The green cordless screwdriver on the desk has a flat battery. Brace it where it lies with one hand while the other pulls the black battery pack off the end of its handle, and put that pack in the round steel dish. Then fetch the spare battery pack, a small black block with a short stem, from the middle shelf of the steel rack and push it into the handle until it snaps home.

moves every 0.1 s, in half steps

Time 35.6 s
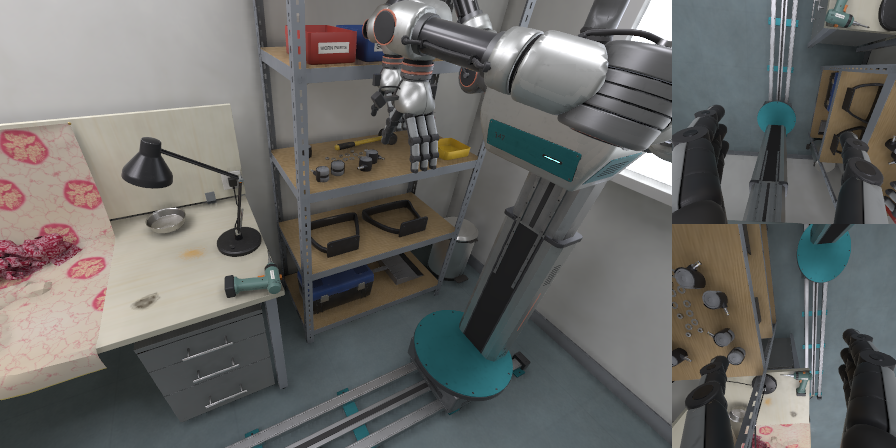C537 R542578497500600500541500409126t500425645i523574647m500574647r477574647e582471551 L540569412500600500459500591126t500576645i523426647m500426647r477426647e585522343

hold
Li500498499r500498499
Li500490495r500490495
Li500486493r500486493
Li500480489r500480489
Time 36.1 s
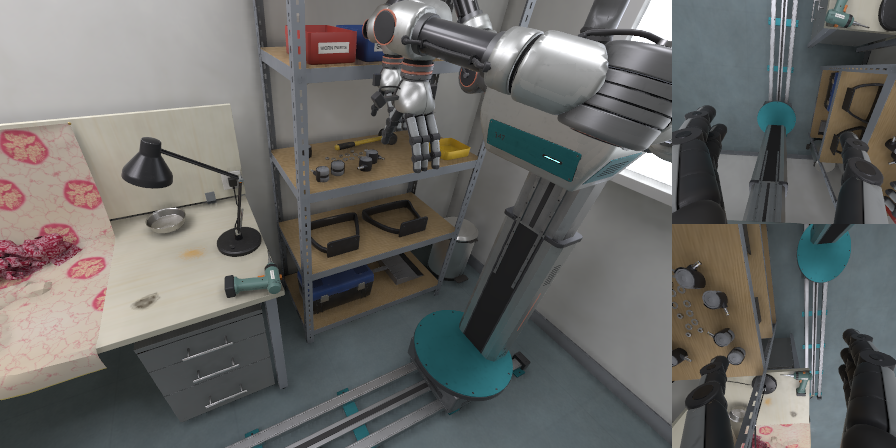C537 R542578497500600500541500409126t500425645i523574647m500574647r477574647e582471551 L540569412500600500459500591126t500576645i523416642m500426647r477416642e585522343

Li500485491r500485491
Li500487491r500487491
Li500491493r500491493
hold
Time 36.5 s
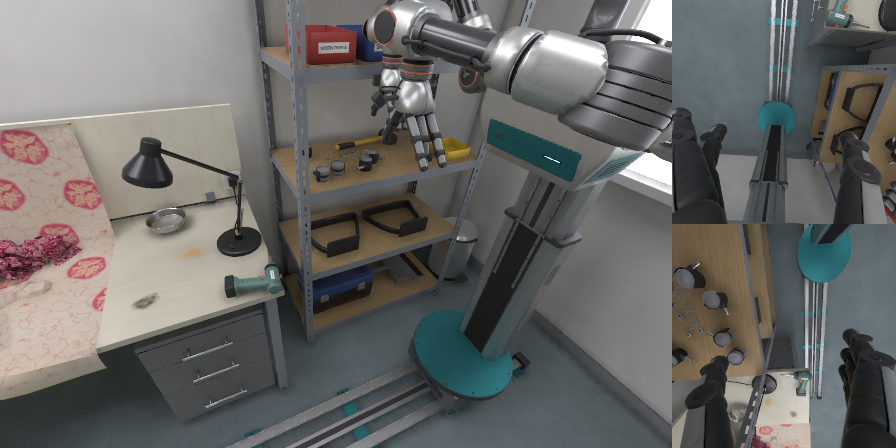C537 R542578497500600500541500409126t500425645i523574647m500574647r477574647e582471551 L540569412500600500459500591126t500576645i523399631m500426647r477399631e585522343

Li500497497r500497497
Ri500503499r500503499
Ri500511495r500511495 Li500499499r500499499
Ri500517491r500517491 Li500498498r500498498
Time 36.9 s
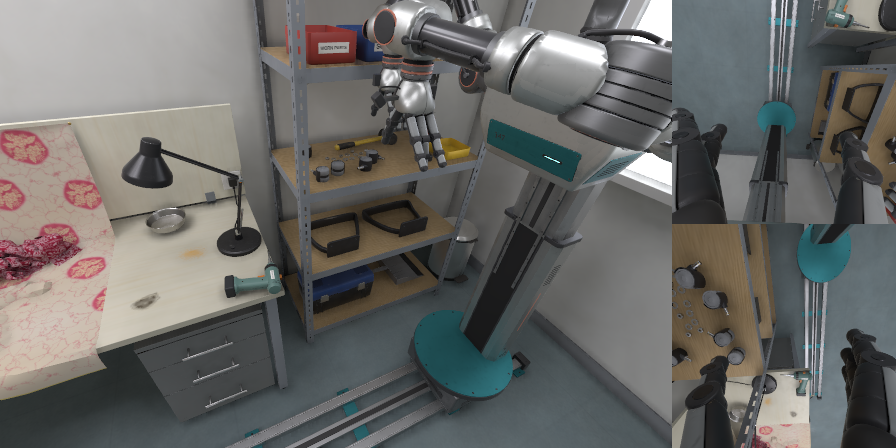C537 R542578497500600500541500409126t500425645i523580644m500574647r477580644e582471551 L540569412500600500459500591126t500576645i523400632m500426647r477400632e585522343

Ri500521487r500521487
Ri500517489r500517489 Li500497497r500497497
Ri500511492r500511492
Ri500508494r500508494 Li500496496
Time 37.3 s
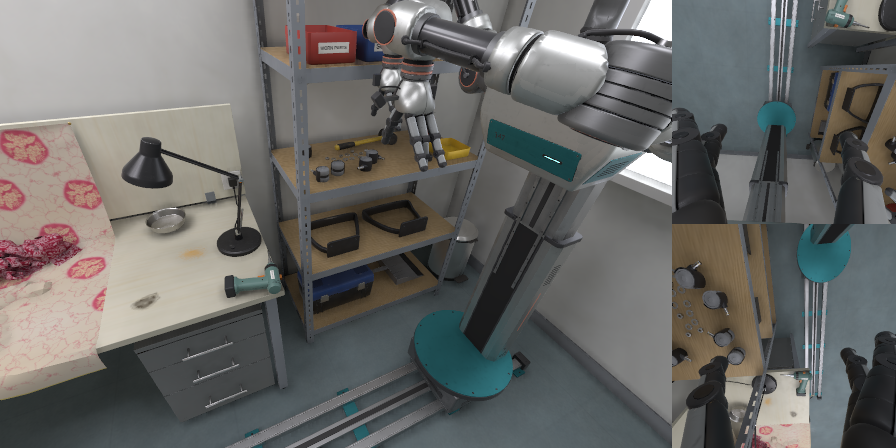C537 R542578497500600500541500409126t500424645i523599632m500574647r477599632e582471551 L540569412500600500459500591126t500576645i523400632m500426647r477400632e585522343

Lr500496496
Li500497498
B501500503
B504500511
